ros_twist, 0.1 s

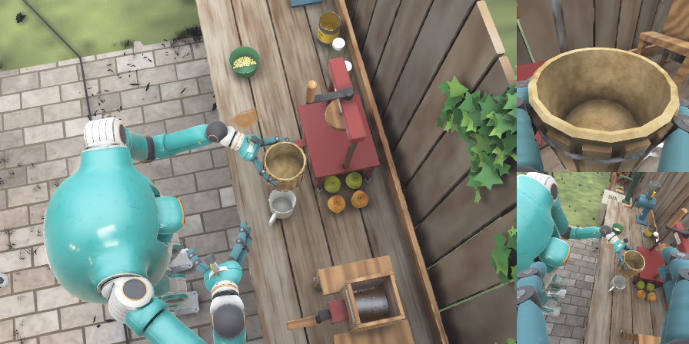R 294 -177 653, 2 85 -52, 95 14 28, 126, tips 0 -75 146, 12 74 147, -12 74 147. L 530 140 253, 81 -53 -26, -55 -84 0, 126, tips 0 75 145, 12 -72 146, -12 -71 147. Camera 340 -515 2024, 6 34 -94, 98 -20 -1

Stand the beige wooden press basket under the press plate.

right_twist: {linear: {x: 0.000, y: 0.000, z: 0.000}, angular: {x: 0.00, y: 0.00, z: 0.00}}
right_gripper: {position: 0.126}
right_thumb: {thumb_x: 0.000, thumb_y: 0.000, thumb_z: 0.000}
right_index: {index_x: 0.000, index_y: 0.000, index_z: 0.000}
right_middle: {middle_x: 0.000, middle_y: 0.000, middle_z: 0.000}
left_twist: {linear: {x: 0.100, y: 0.212, z: 0.001}, angular: {x: -0.05, y: -0.03, z: 0.54}}
left_gripper: {position: 0.114}
left_thumb: {thumb_x: 0.000, thumb_y: 0.000, thumb_z: 0.000}
left_index: {index_x: 0.000, index_y: 0.000, index_z: 0.000}
left_middle: {middle_x: 0.000, middle_y: 0.000, middle_z: 0.000}
